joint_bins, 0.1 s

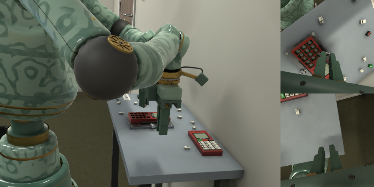R joints 47 56 -61 125 98 -113 98, 359 -248 879, 0 0 -100, 1 -100 0, 12. L joints 61 12 -85 99 102 -135 -92, 372 42 842, 4 24 -97, 72 67 19, 9. Torso joints 348. Base. Camera 160 -924 1196, 19 93 -31, 98 -18 6

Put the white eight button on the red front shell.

128 128 128 128 128 128 128 28 125 121 128 125 133 120 96 15 128 128 128 128
